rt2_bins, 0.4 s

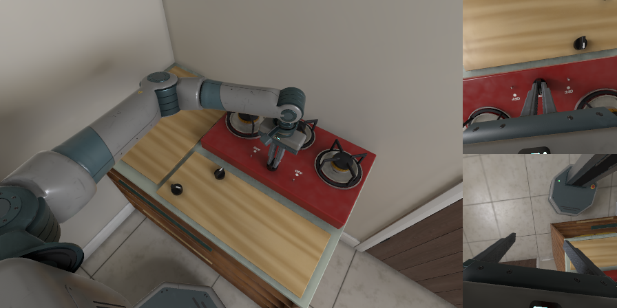R 361 -357 296, -1 0 -100, 0 100 0, 128. L 654 192 113, -3 0 -100, -26 96 1, 11. Base. Camera 256 -64 827, 36 43 -83, 77 -64 0

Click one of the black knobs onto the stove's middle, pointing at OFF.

0 128 128 128 128 128 128 0 127 127 117 128 128 128 255 128 128 128
